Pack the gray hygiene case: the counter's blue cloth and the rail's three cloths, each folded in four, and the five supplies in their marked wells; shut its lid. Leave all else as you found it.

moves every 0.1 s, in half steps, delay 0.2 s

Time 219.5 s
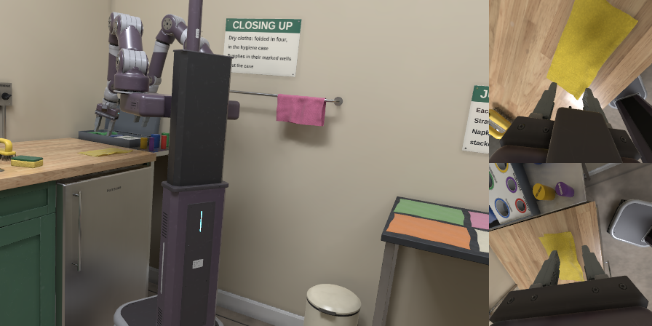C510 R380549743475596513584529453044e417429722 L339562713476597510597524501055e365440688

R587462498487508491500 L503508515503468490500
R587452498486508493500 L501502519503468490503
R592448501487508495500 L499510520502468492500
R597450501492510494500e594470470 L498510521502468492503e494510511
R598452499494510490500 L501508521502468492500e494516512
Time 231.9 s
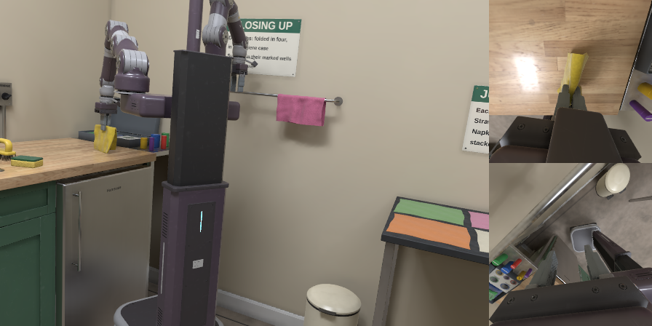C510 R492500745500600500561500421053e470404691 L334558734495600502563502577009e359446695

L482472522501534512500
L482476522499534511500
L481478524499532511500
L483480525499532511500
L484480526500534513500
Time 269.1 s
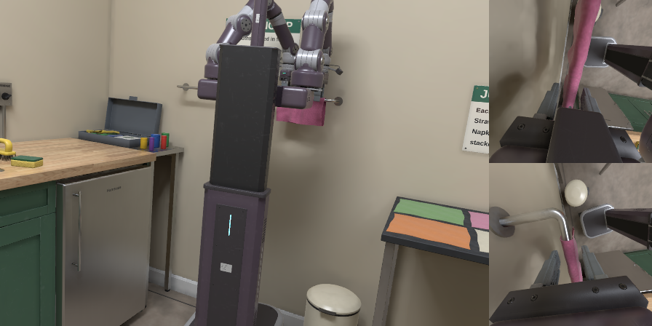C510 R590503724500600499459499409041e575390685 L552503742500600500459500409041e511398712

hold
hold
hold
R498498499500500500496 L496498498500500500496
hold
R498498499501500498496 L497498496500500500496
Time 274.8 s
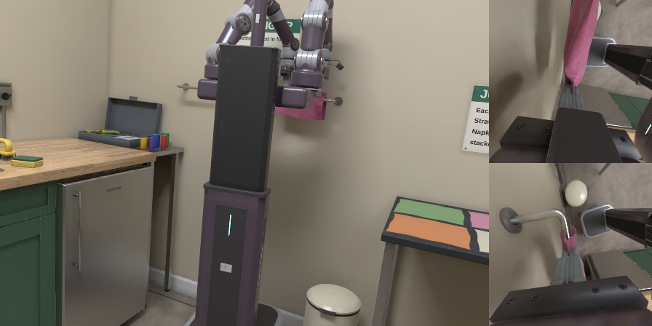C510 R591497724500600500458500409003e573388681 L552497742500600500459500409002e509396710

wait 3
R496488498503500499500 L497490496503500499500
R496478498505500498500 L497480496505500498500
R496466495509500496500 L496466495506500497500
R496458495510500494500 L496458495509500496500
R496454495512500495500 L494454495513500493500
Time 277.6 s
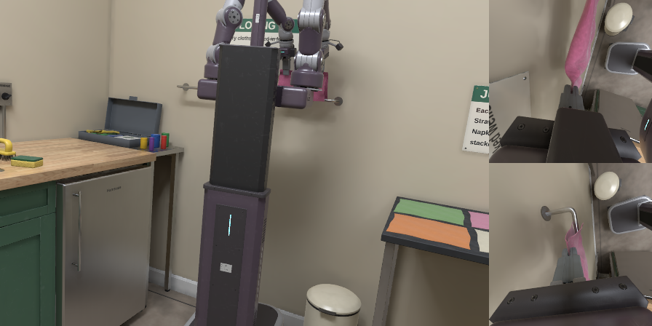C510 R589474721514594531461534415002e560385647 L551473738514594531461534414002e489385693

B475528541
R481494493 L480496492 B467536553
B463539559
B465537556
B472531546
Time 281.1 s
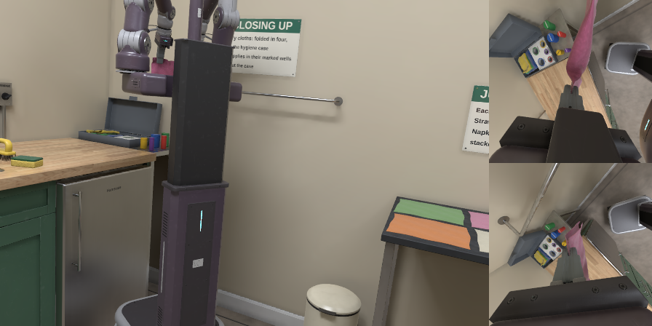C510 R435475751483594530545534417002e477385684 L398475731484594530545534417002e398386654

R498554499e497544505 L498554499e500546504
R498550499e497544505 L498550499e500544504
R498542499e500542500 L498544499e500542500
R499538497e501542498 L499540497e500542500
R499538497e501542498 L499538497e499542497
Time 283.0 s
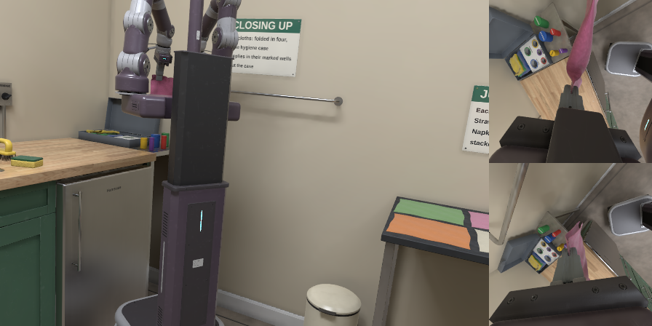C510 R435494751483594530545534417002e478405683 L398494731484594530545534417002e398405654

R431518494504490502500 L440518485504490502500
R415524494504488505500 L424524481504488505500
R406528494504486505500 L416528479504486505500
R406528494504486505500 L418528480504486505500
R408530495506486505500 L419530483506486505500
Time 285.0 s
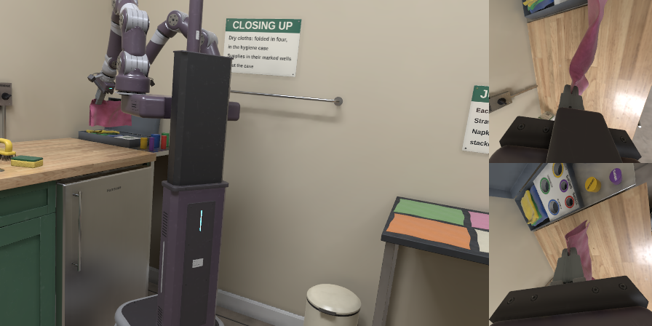C510 R350530755457585531569553451002e419431717 L325529722457585531569553451002e375426668

R418542518504486509500 L439544504504486509500
R420544519505486507500 L440546507504486509500
R421546522504486509500 L441548510505486507500
R423548523504486509500 L442550512505486507500
R429552524504488509500 L442552517504488509500
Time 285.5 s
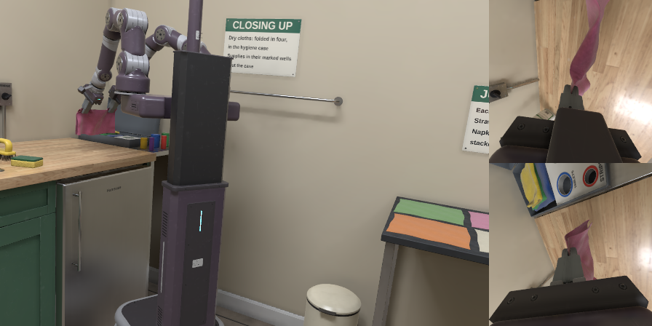C510 R328542760449581528571558461002e405448722 L309542723448581528571559462002e367442673

R435554525504490509500 L445554519504492509500e465568529
R450548522503494508500 L458548516503496508500
R468536515 L470536514503498506500
R487516507502500505500 L486516509503498504500
R499502502 L499504502
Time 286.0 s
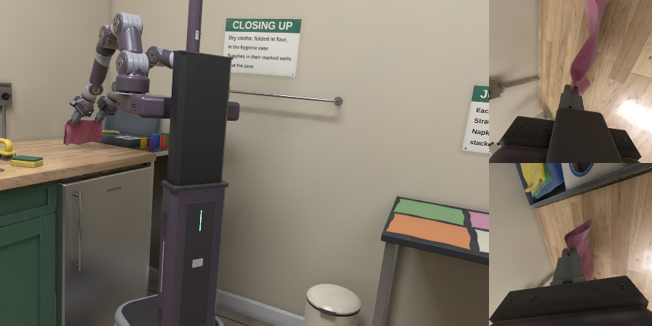C510 R313556765443578526571563468002e398470725 L296555728442577526570564468002e359457678

hold
hold
hold
hold
R504498502 L504498502
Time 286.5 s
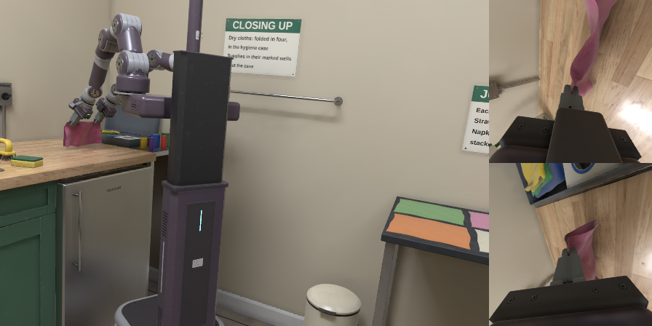C510 R312556765441577527570564468002e398471726 L295556728442577527570564468002e359459679

L505496503
R506498501
R504498500
hold
hold
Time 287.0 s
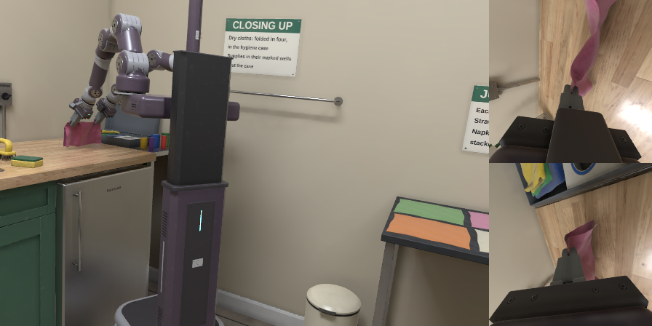C510 R313556766441577527569564468002e398471726 L295556728442577526570564468002e359458679

R506508497 L505508498
R512520495 L511520497
R518528491 L517528493
R525528491 L523528490
R532520487 L532520485
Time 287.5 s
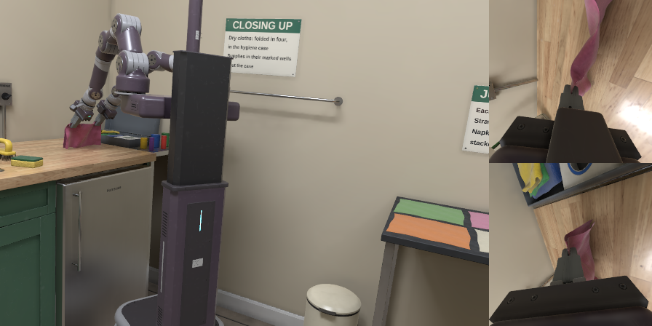C510 R314560765441577527570564468002e398473726 L297560728442577526570564468002e360462679

R540510485 L539508482
R547502479 L547502479
R550500477 L550502477
R550500477 L551502475
R550504477e504484500 L550502477e520486497
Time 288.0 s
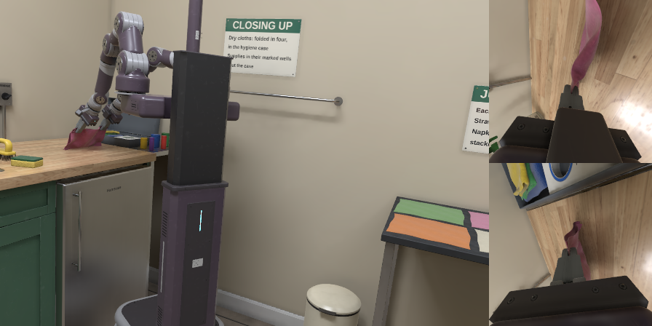C510 R324563761441576527569565468002e399466725 L306563723441576527570564469002e366463675

R547506479 L548506478e514486503
R546510481e504490497 L545508478e513492505
R544512480 L542514479499500502500e514498503
R544520480502500501500e504498497 L542518479e515504506
R541520481e504504497 L541520481501500503500e512506511
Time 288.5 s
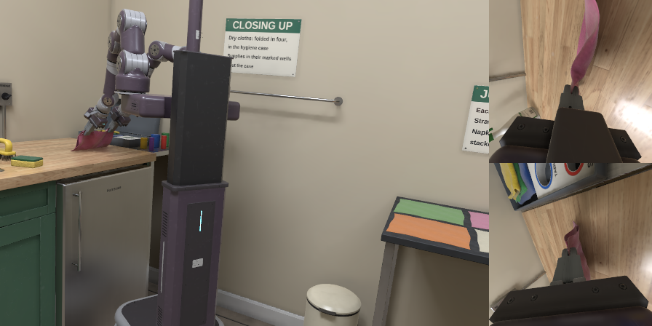C510 R336566756441576527569564468002e401461725 L318565718441576527569565468002e371461674

R541524481e503512499 L541522481e511510513
R538524484501500503500e504510502 L539524482501500503500e511512514
R538526484e499518502 L537526481501500503500e510516516
R537528485501500503500e498522504 L536528483e510520519
R535530484501500503500e498524504 L535528484501500503500e510522521
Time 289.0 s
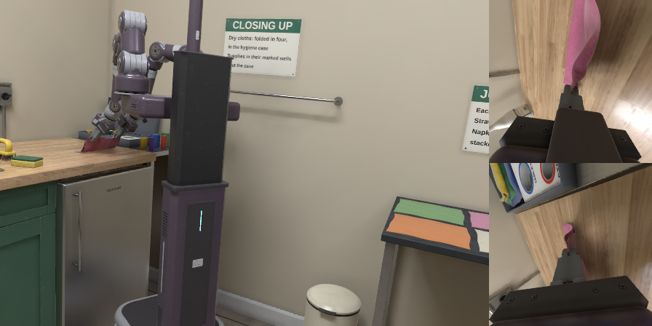C510 R346572751440575528568566469002e402463724 L328572713440575527568566469002e374463677

R535532484503500504500e496528503 L535530484503500504500e510526523
R535532484503500504500e496530503 L533530484503500504500e512528524
R535532484e499530502 L533530484e514528525
R532530485501500503500e499518502 L533530484501500503500e515530523
R527524487e498516504 L527524487e513528518
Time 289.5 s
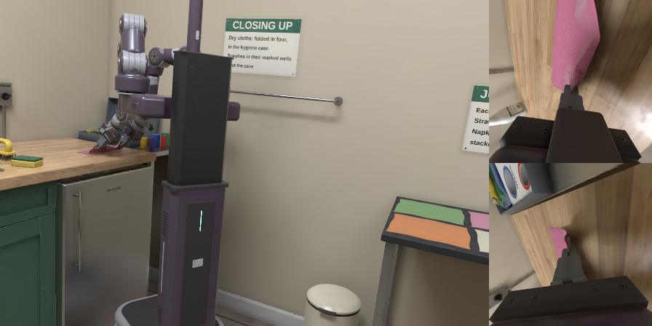C510 R354581747438573529567568470002e401470725 L337580709438573528567568470002e377470683

R521518490501498503500e498512504 L519516490501500503500e511520514
R512510495 L510508494
hold
hold
hold
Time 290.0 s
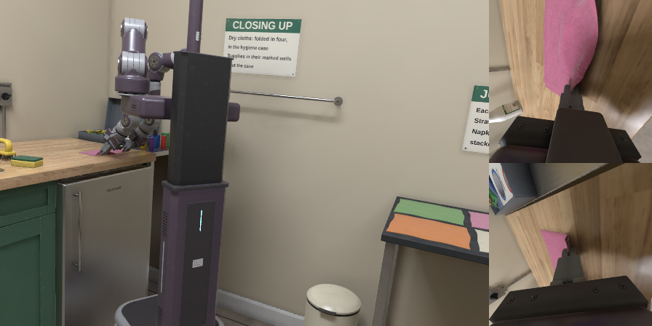C510 R359585745437572528566569470002e401474725 L341584708437572528566569470002e380474686

hold
hold
R501498498
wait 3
R504496497500500500510 L503496499500500500510
R505492496500500500521 L505492498500500500521
R505490496 L505490498
R508494497 L510498494
R504492500 L507496495
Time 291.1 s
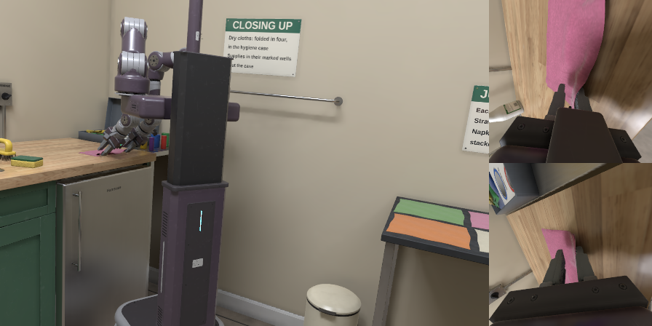C510 R359584745437572528566569470023e401473725 L341583708436572529565570471023e380473686

hold
hold
hold
hold
hold
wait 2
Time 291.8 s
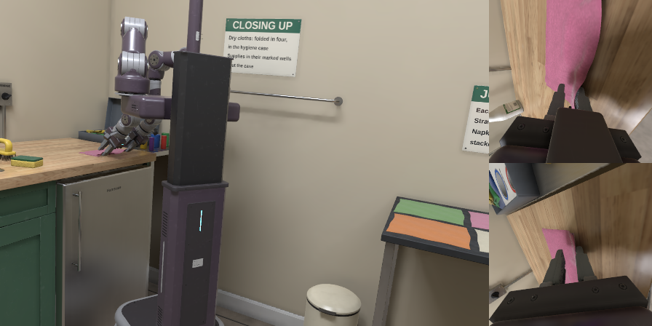C510 R359583745437572528566569470023e401472725 L342583707437572528566569470023e380472686

hold
R513498493500500500503 L513496493
R526496489499500497504 L524494488499500497504
R535490484497500496500 L533490484498500495500
R535480484498502495500 L536482483497500494500
R530470486496500491500 L530470486496500491500
R521460490493500487500 L521460490495500488500
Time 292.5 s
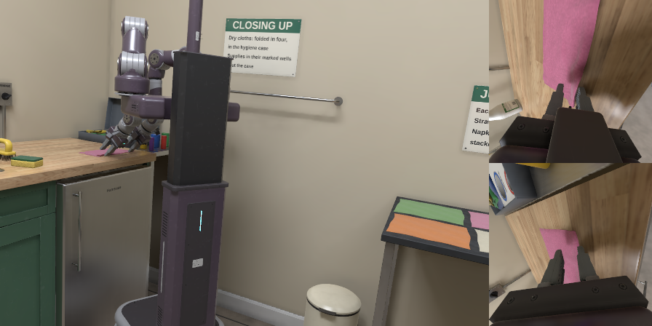C510 R364582742439574528567567469027e402469724 L347581705439574528567567470027e384469685

R512454495494500486500 L513456493494500486500
R506454497493500483505 L506454497492500485504
R498456499493500483500 L500456500492500485500
R492460503493500483503 L494460503493500483504
R483464507492500485500 L482464509493500483500
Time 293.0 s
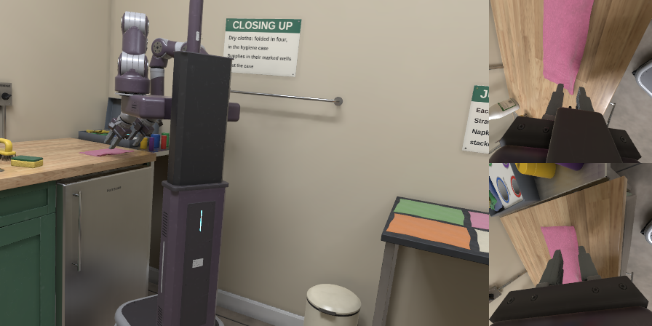C510 R368571741448582524575557466032e405453723 L351571703448582524575557466031e383454681

R476466512492500485503 L476466512492500485504
R468468515493500483500 L468468515492500485500
R462470516493500483500 L464470517492498485500
R466474514493500487500 L467476516493498487500
R474482511496500491500 L473484513496500491500
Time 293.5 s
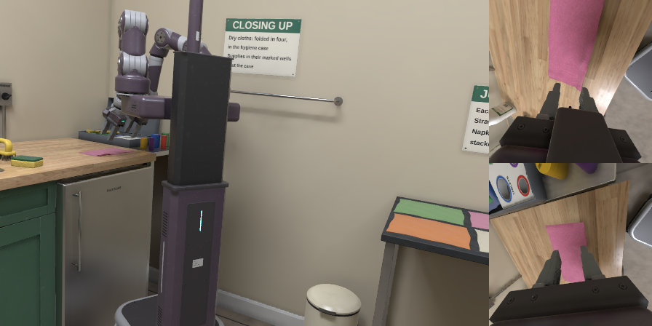C510 R362563744461590518582543463038e408446722 L344562706461590518582543463039e374443679

R486490509 L485492508
hold
L503498499500500500500
hold
hold
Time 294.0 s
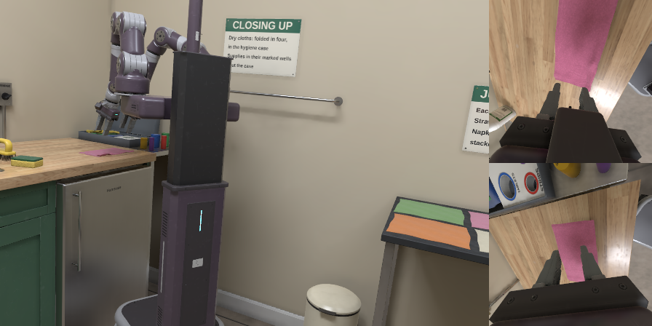C510 R357560746466593516585537462038e407446722 L339560708466593516584538461039e370440680

R513492496498502499503 L502500501501492498503
R528486494497504496500 L502500505503484495506
R547476493496504495500 L502500510505476491500
R561470491494504495500 L502502513506470489504
R569466493493506492500 L502504513505466487500
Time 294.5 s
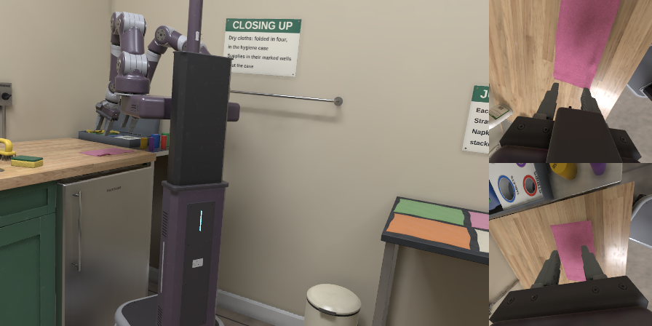C510 R360558745468593515584536460041e410442722 L339560709468594514588535468045e369440682

R573466495493506492503 L503504515505466487504
R575464494492506494500 L502504517506466488500
R578462493492506494500 L502506514506466488503
R581462495492506494500 L502506514506466488500
R585462497493508492500e559460495 L503506515504466488503
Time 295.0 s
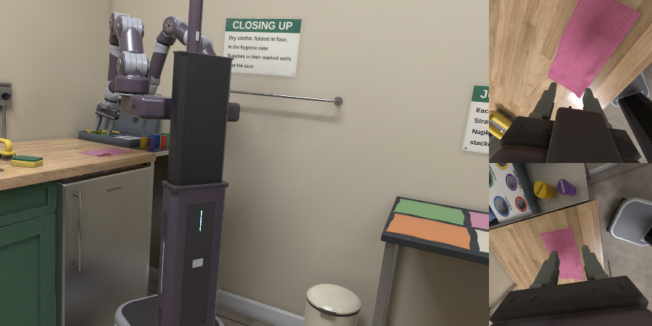C510 R378549744474596512584528453044e421430721 L339562713475596510597525498056e365440688

R587458498494508490500e561460491 L502506517504468488500
R590456500494510490503e561456491 L500506518503468490503e488502514
R593454499496510491500 L498508517502468492500
R595452500496510491500 L501510516500468491503
R597450501494510490500 L501510516500468491500
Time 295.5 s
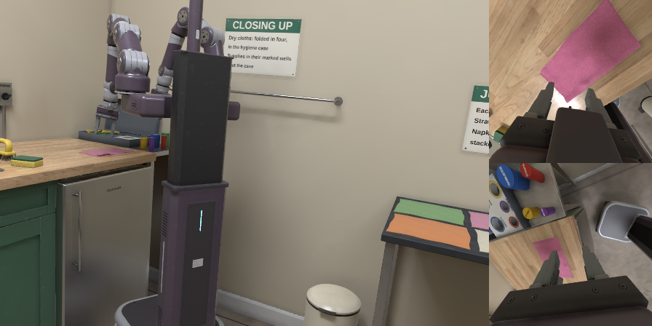C510 R399538743481598509582520446047e438419718 L339564718483598507595515528062e361442694

R598450502493512492500 L501512519502468492503
R599450500496512491500 L501512519502468492500
R599450500496510491503 L502512517502468492500
R599452500494510490500 L502510517502470492500
R599456500496510491500 L502512517502470492503
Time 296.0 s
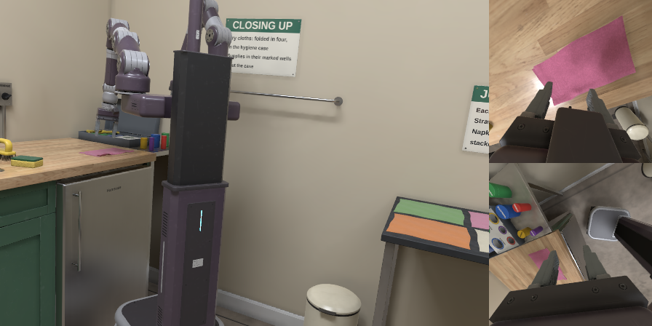C510 R424526743488599506577513438047e457409710 L339567722490599503584507554068e359446698

R598458497496510491500 L501512516499470493500
R599460495497510492500 L500512518500472496500
R600460494497510492500 L500512518500472496500
R600462494497508492503 L501512516500472496500
R600464494497508492500 L502512514500474496500
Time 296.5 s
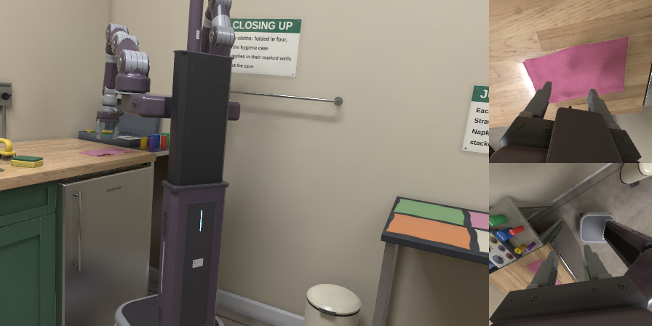C510 R449515743493600503572507431050e470405696 L339571727495600501567502574071e358452700

R601464496497510492500 L502514514500474496500
R599466500496510491500 L501518512500472496500
R600468502496508491500 L501520507499474497500
R601470510498510495500 L501526503501484498500
R596472514499512497500 L503532499500494500500
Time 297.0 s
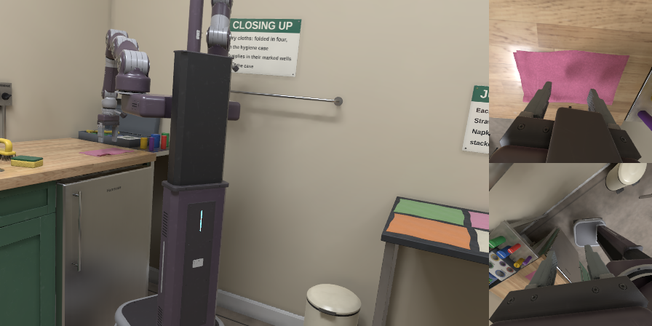C510 R474506742498600501566502425053e470405688 L339575731500600500546500589071e357458702

R580476515499510497500 L501530498500498500500
R560484511 L502524496
R536492505500502496500
hold
L499498497502500501500
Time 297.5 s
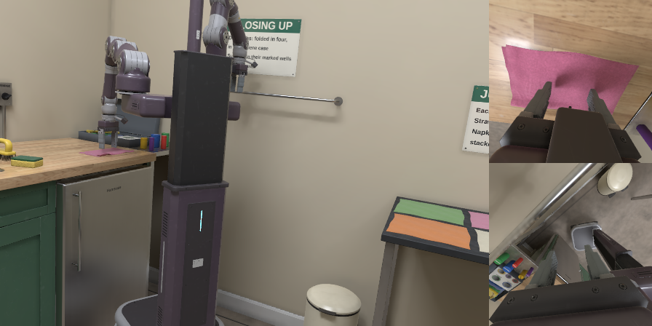C510 R494500746499600500561501421053e470404693 L340583732500600499541501591071e356464704

hold
hold
R501498498 L501502498
L500508500
L499514497
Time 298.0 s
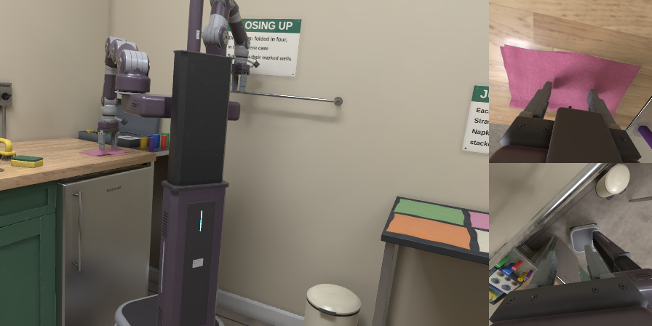C510 R495500746500600500561500420053e470404693 L340583731500600500541500591071e356464704

L499518497
L499516497
L499512497
hold
hold
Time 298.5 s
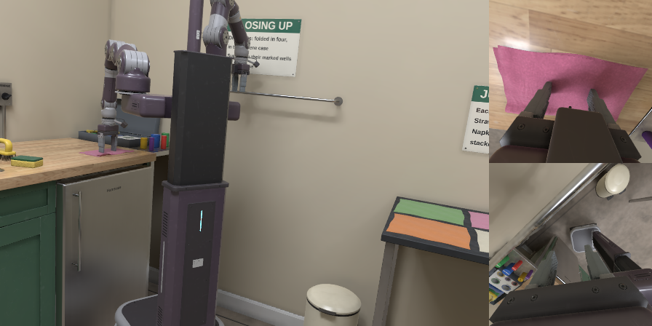C510 R495500746500600500561500420053e470404693 L339586732500600500541500591071e355467704

hold
L501506498500500500493
hold
hold
hold
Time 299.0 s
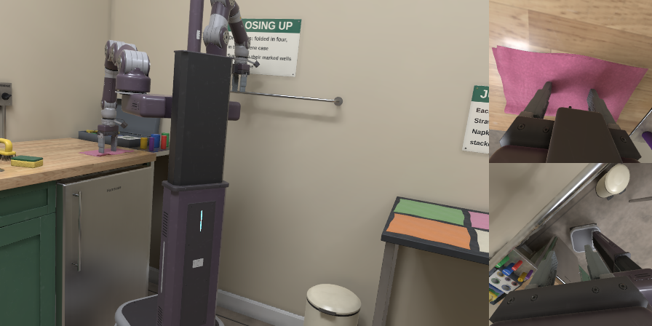C510 R495500746500600500561500420053e470404693 L339586732500600500541500591064e355467704

L499504497498500499493
hold
L499506497500500500500
hold
L500506496500500500493
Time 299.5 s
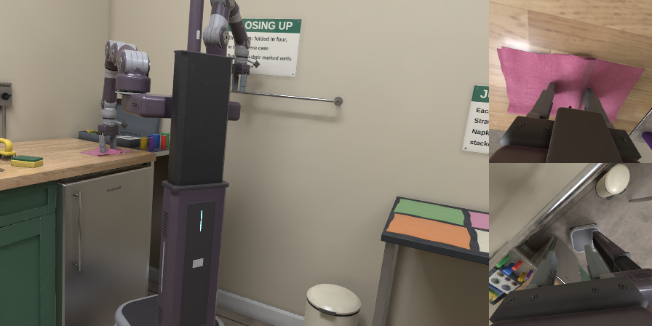C510 R495500746500600500561500420053e470404693 L339586732500600500541500591057e355467704

hold
hold
hold
L500506496500500500492
hold
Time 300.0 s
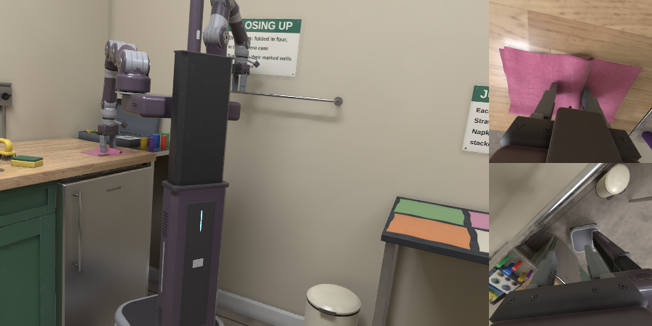C510 R495500746500600500561500420053e470404693 L339586732500600500541500591050e355467704

hold
hold
L502506496498500499493
hold
hold
hold
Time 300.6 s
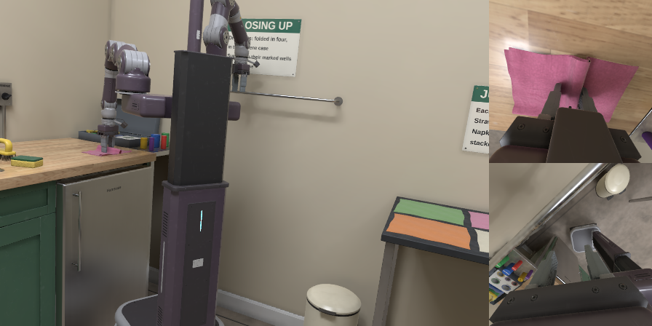C510 R495500746500600500561500420053e470404693 L339586732500600500541500591036e355467704

L500506496500500500492
hold
hold
hold
L500506496500500500493
hold
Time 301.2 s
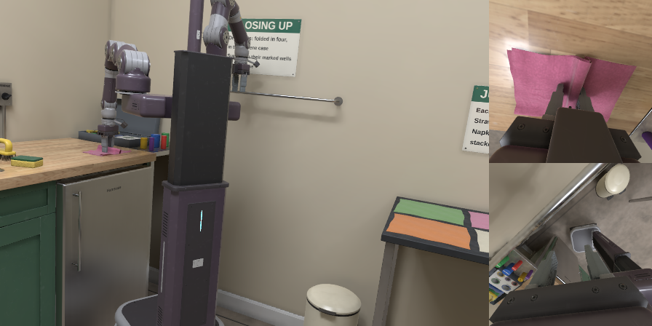C510 R495500746500600500561500420053e470404693 L339586732500600500541500591028e355467704

hold
hold
L502506496498500499493
hold
hold
hold
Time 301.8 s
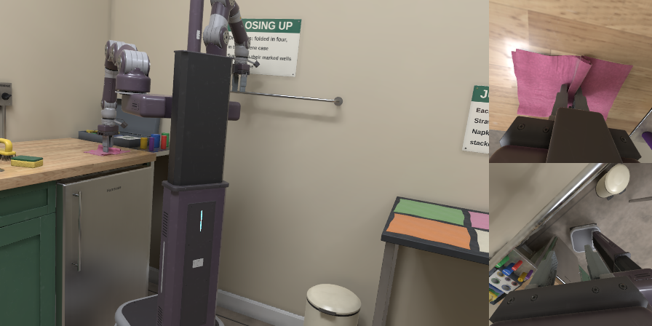C510 R495500746500600500561500420053e470404693 L339586732500600500541500591015e355467704

L501506498500500500494
hold
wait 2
L500506496500500500495
L500506496500500500495
L500506496500500500495
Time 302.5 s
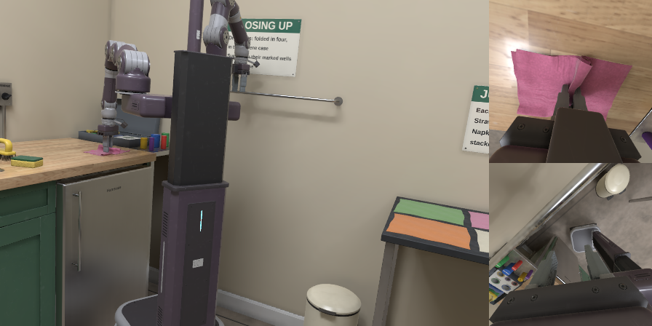C510 R495500746500600500561500420053e470404693 L339586732500600500541500591009e355467704

L500506496498500499495
L500506496498500499495
hold
hold
L500506496500500500500
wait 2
L500488496
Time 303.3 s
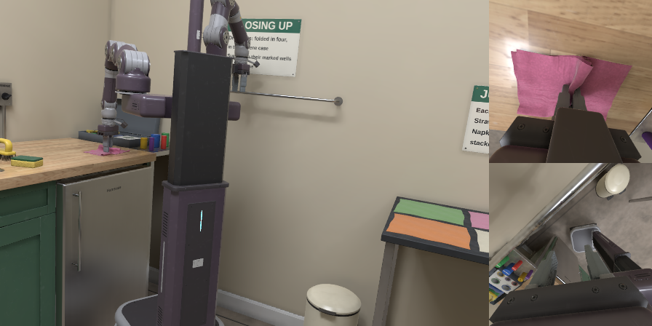C510 R495500746500600500561500420053e470404693 L339586732500600500541500591009e355467704

L499468497
L498444499
L501430498
L498426499500504500500
L495430502499510502500
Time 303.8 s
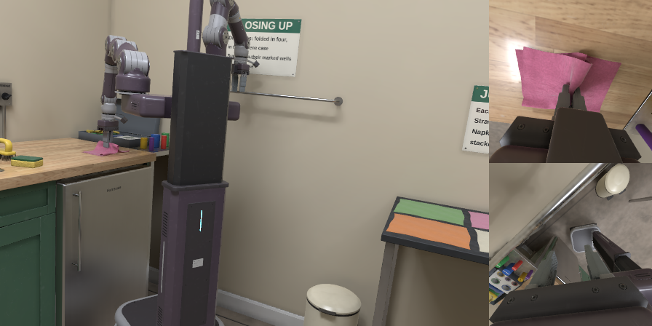C510 R494500746500600500561500420053e470404693 L339577732500600500541500591009e357459702

L488436505501520503500
L482440509502530505500
L475444514502534505500
L473448517501534507500
L475458518500534509500
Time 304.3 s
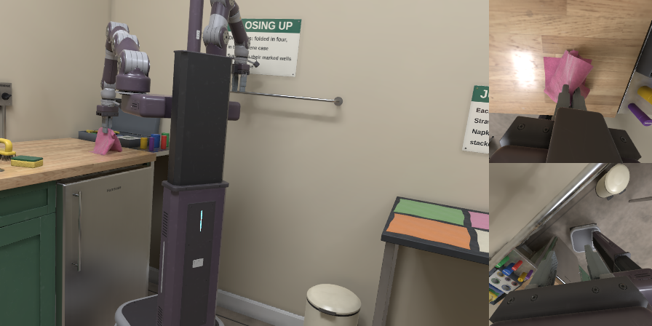C510 R495500746500600500561500420053e470404693 L335560734496600502559501581009e359447698

L477466518500534509500
L480472517499534511500
L480474521501534512500
L481476524501534512500
L483480525499532511500
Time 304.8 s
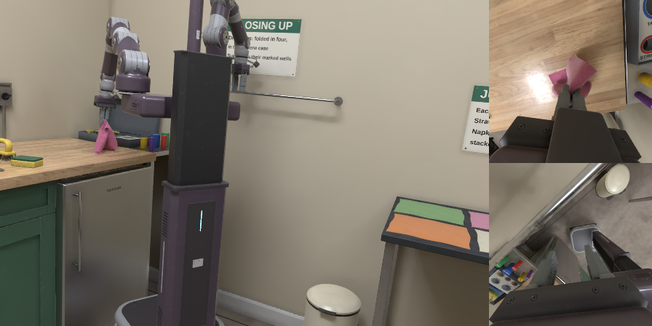C510 R495500746500600500561500420053e470404693 L329552739489599504580507559009e360443697

L484482526498532512500
L486482527500534513500
L485484528501534512500
L485484528501532512500
L486486527499532511500
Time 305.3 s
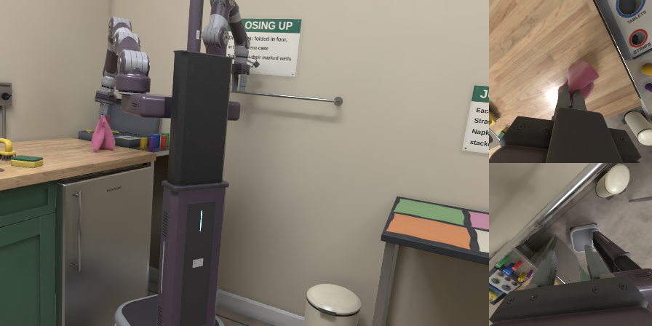C510 R495500746500600500561500420053e470404693 L325547747480598507593517533009e361444698

L486486527498532512500
L484488526497532514500
L485486524496532516500
L485486524496532516500
L485488524496530516500
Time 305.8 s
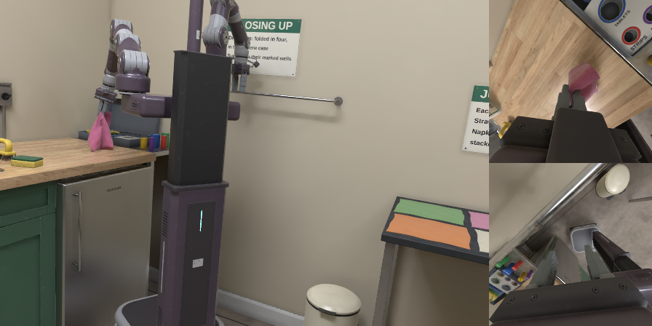C510 R495500746500600500561500420053e470404693 L321544754471595512596528504009e363445700

L485490524493530517500
L487490525493530517500
L487490525495530518500
L488490523496530516500
L491492518495524513500
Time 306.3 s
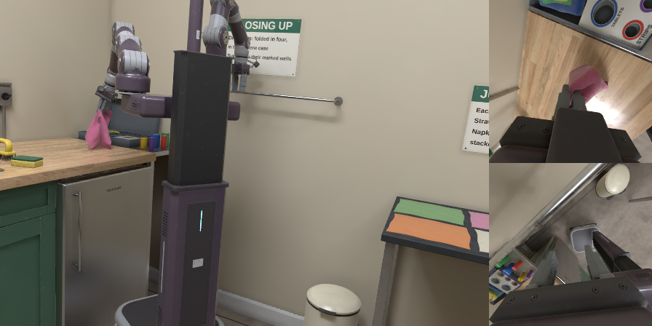C510 R495500746500600500561500420053e470404693 L317541761461591516588542476009e364448702

L494494512497518510500
hold
L500498500
L501498498500500500500
hold
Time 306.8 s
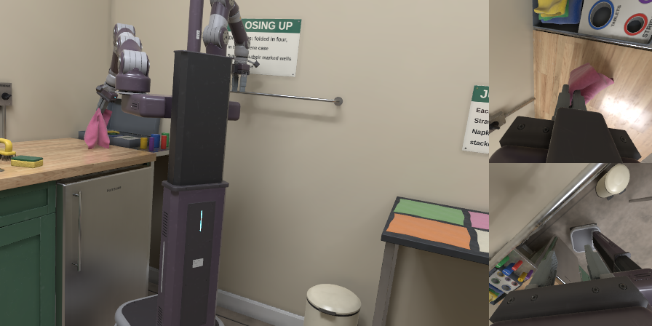C510 R495500746500600500561500420053e470404693 L316541764457588519581547464009e365449702

L499498497
hold
L497498494 B500500499
L494498490 B500500497
L489498486500498500500 B500500494
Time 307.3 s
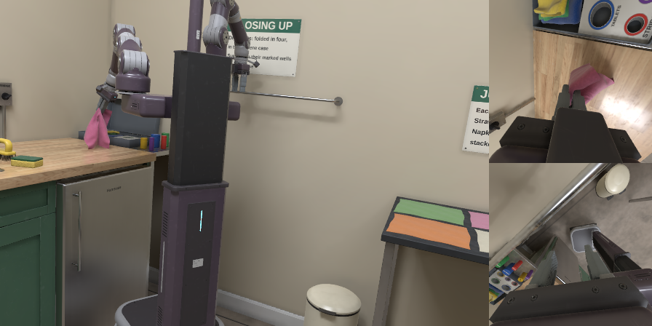C510 R495500746500600500561500420053e470404693 L316541764457588519580547464009e364449703

L485498481500496500500 B500499491
L481498476500494500500 B499499488
L476498472500494500500 B499499485
L475498466500492500500 B499499483
L468498461500492500500 B500499481
